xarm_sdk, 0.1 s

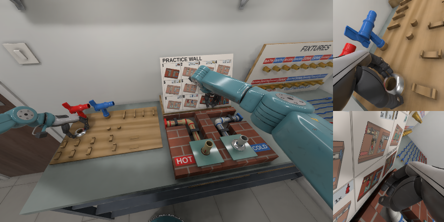R 646 -252 98, -1 -3 -100, 28 -96 2, 11, tips 16 34 124, 24 60 125, 7 60 125. L 515 460 24, -1 -1 -100, -88 48 0, 52, tips 15 -12 124, 24 -79 126, 6 -80 125. Base. Head 0 43. Camera 155 0 507, 73 0 -68, 0 -100 0
right.set_servo_cartesian([645.7, -251.6, 97.7, 178.7, 1.1, 16.0])
right.set_gripper_position(100)
right.move_thumb(15.6, 34.0, 124.2)
right.move_index(24.0, 60.3, 125.4)
right.move_middle(6.7, 60.5, 124.9)
left.set_servo_cartesian([514.8, 460.4, 24.0, 179.9, -0.8, -118.8])
left.set_gripper_position(463)
left.move_thumb(15.2, -12.2, 124.5)
left.move_index(24.3, -79.3, 125.7)
left.move_middle(6.3, -79.7, 125.4)
base.move(0.0, 0.0, 0.0)
head.move(-0.1, 43.0)

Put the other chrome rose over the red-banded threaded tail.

right.set_servo_cartesian([645.7, -251.6, 97.6, 178.7, 1.1, 16.0])
right.set_gripper_position(101)
right.move_thumb(15.6, 33.8, 124.2)
right.move_index(24.3, 60.0, 125.6)
right.move_middle(6.6, 59.9, 124.8)
left.set_servo_cartesian([514.2, 460.4, 25.9, 179.8, -0.8, -118.8])
left.set_gripper_position(436)
left.move_thumb(15.2, -14.6, 124.4)
left.move_index(24.1, -78.8, 125.7)
left.move_middle(6.3, -78.6, 125.4)
base.move(0.0, -0.2, 0.0)
